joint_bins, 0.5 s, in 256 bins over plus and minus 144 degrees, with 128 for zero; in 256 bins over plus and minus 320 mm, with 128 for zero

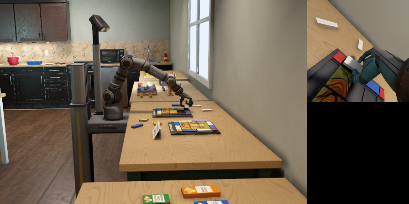R joints 35 21 31 103 -9 22 2, 561 -40 33, 1 7 -100, 100 -5 0, 12, tips 14 22 91, 15 56 92, 5 37 53. Torso joints 453. Base. Camera 259 -2117 476, 4 98 -19, 100 -4 -1

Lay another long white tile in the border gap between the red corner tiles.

127 129 127 129 127 126 128 0 128 128 128 128 128 128 128 128 128 128 128 128 128
